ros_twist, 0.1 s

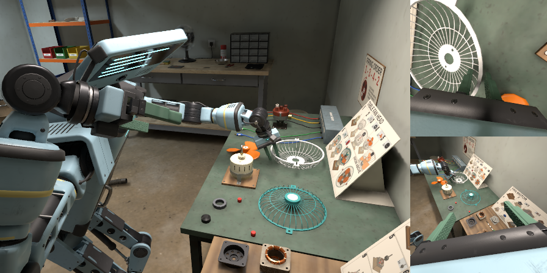R 318 -383 1272, 77 44 -46, 63 -67 40, 110. L 736 222 834, 37 0 -93, -93 0 -37, 27. Base. Camera 394 -870 1467, 3 90 -43, 100 -5 -4

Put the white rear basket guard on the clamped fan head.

right_twist: {linear: {x: 0.000, y: 0.000, z: 0.000}, angular: {x: 0.00, y: 0.00, z: 0.00}}
right_gripper: {position: 0.110}
left_twist: {linear: {x: 0.000, y: 0.000, z: 0.000}, angular: {x: 0.00, y: 0.00, z: 0.00}}
left_gripper: {position: 0.001}
cmd_vel: {linear: {x: 0.000, y: 0.000}, angular: {z: 0.00}}
